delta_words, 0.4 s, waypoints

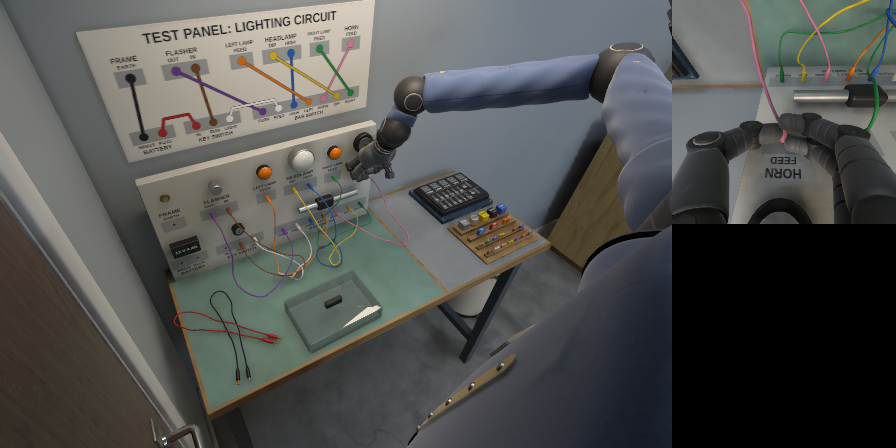R 107 699 1001, -22 85 48, -91 0 -41, 0, tips 0 -13 160, 15 3 159, -15 11 163. Base. Camera 912, 2 68 74, 100 -3 0

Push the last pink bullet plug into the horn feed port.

R left 10 up 6 away 12 tipaway 1 cw 3 tipleft 1t500526480i500481488m500477486 B500500500
